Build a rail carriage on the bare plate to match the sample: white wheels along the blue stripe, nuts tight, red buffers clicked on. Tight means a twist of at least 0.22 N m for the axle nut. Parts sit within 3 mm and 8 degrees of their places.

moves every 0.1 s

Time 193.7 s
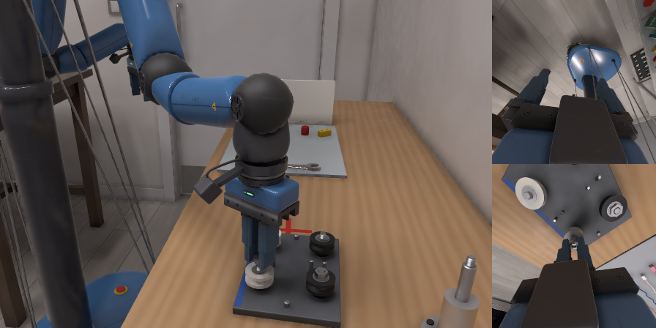C522 R506588383500600500576500435016e464535450 L410584613500600500559500419094e356544558

R500503500
R500503500
R500503501
R500502501
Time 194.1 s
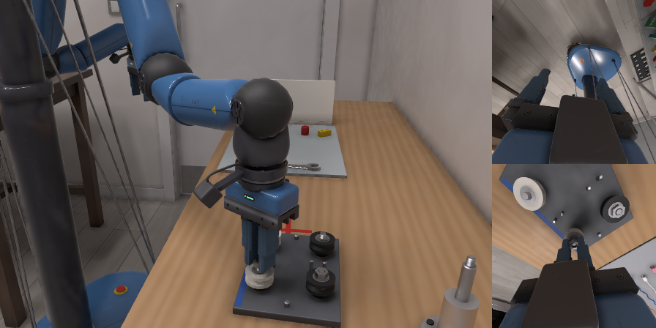C522 R506590383500600500576500435016e464536450 L410584613500600500559500419094e356544558

R500501500
hold
hold
R500501500500525500500
R500501500500550500500
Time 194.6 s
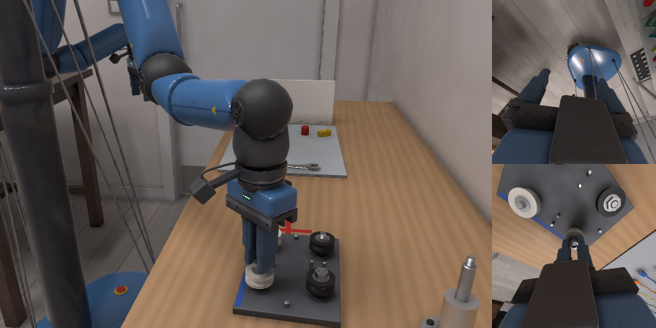C522 R506590383500600500565500424016e464536450 L410584613500600500559500419094e356544558

R500501500500557500500
R500501500500557500500
R500501500500557500500
R500501500500557500500
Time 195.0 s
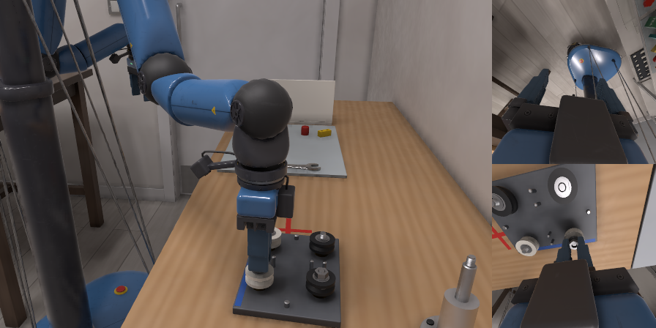C522 R506590383500600500472500404016e463536450 L410584613500600500559500419094e356544558

R500501500500558500500
R500501501500558500500
R500501501500557500500
R500501501500557500500
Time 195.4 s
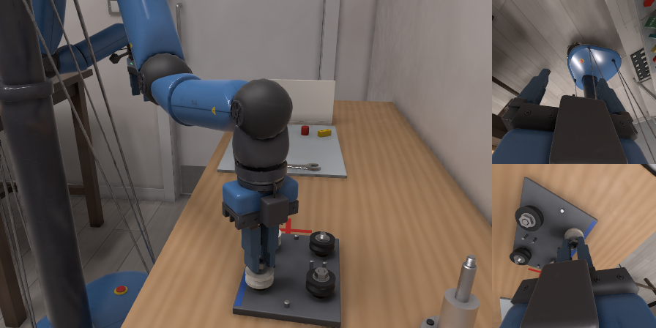C522 R506590383500600500408500462016e463536451 L410584613500600500559500419094e356544558

R500500501500557500500
R500500501500557500500
R500500501500558500500
R500500500500558500500
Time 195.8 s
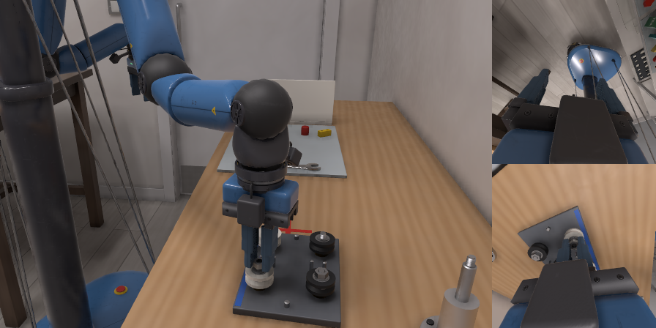C522 R506590383500600500412500548016e463536451 L410584613500600500559500419094e356544558

R501500500500557500500
R501500500500557500500
R501500500500558499500
R501500500500558499500
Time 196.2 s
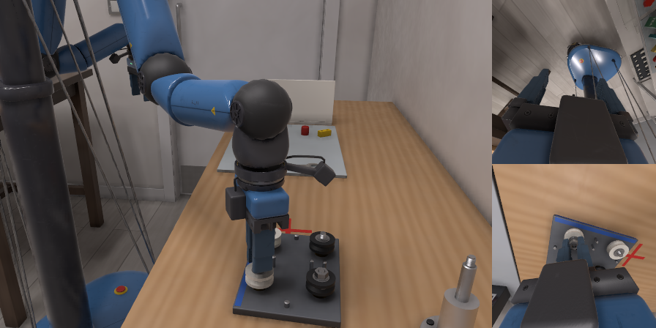C522 R506590383500600500482500598016e463536451 L410584613500600500559500419094e356544558

R501500500500557500500
R501500500500556500500
R501500500500552500500
R501500500500543500510
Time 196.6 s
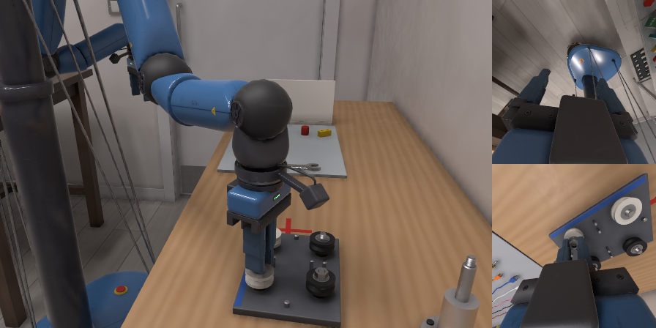C522 R506590383500600500553500585016e463536450 L410584613500600500559500419094e356544558

R501500500500525500500
hold
R500500500
hold
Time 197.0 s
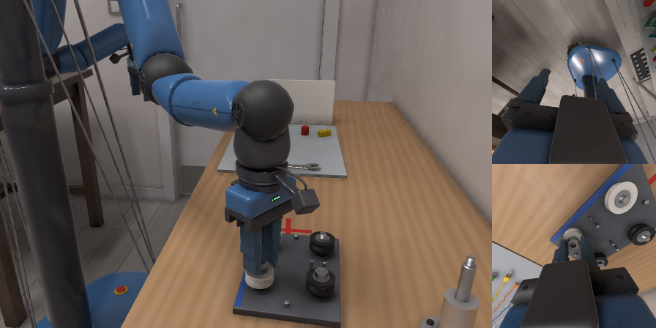C522 R506590383500600500570500571026e464536451 L410584613500600500559500419094e356544558

hold
R499499500500475500500
R500500500500451500500
R500500500500444500500
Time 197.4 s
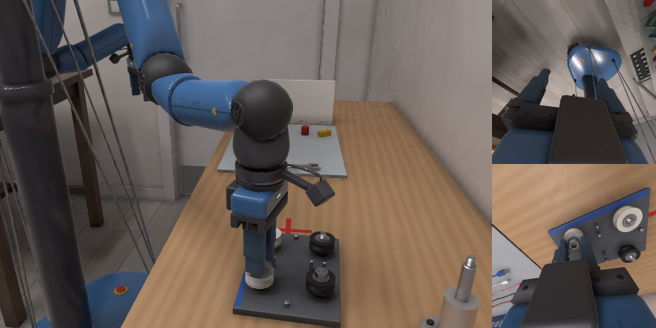C522 R506590383500600500529500596026e464536451 L410584613500600500559500419094e356544558

R500500500500443500500
R500500500500442500500
R500500500500442499500
R500499500500442499500
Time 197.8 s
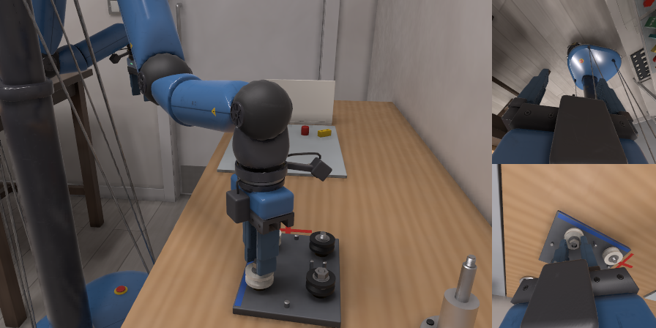C522 R506590383500600500443500582026e463536451 L410584613500600500559500419094e356544558

R500499500500443500500
R500500500500443500500
R500500500500442500500
R500500500500442500500
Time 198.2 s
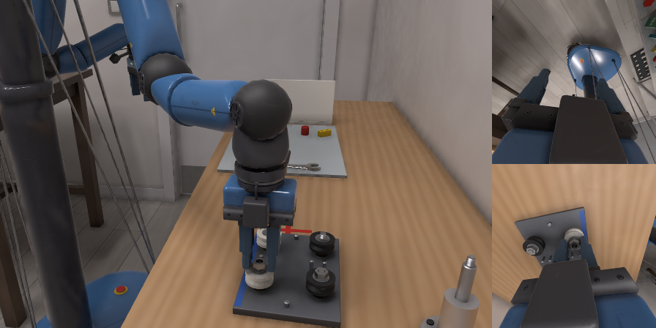C522 R506590383500600500402500519026e463536451 L410584613500600500559500419094e356544558

R500500500500443500500
R500500500500443500500
R500499500500442500500
R500499500499442500500
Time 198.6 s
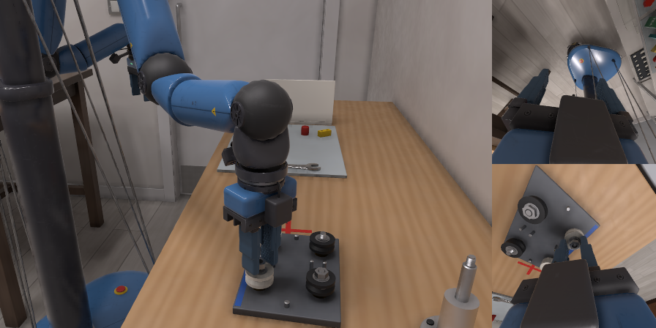C522 R506590383500600500431500427026e464535450 L410584613500600500559500419094e356544558

R500500500499442500500
R500500501500443500500
R500500500500443500500
R499500500500442500500
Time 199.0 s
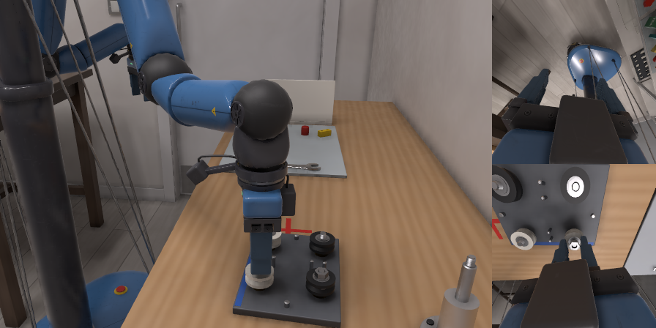C522 R506590383500600500513500401026e463536451 L410584613500600500559500419094e356544558

R499500500500442500500
R500499500500443500500
R500499500500444500500
R500500500500449500500
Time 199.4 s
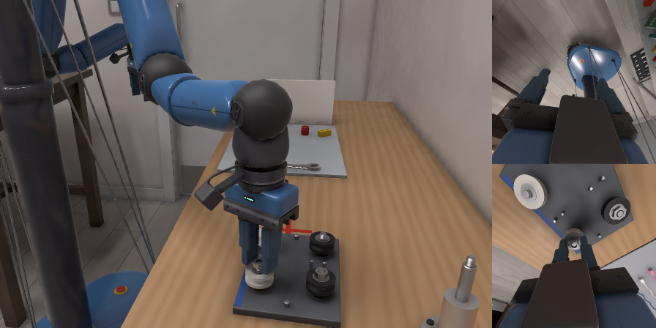C522 R506590383500600500584500446026e463536450 L410584613500600500559500419094e356544558

R500500500500457500474
R500500500500475500500
R500500500500492500500
hold
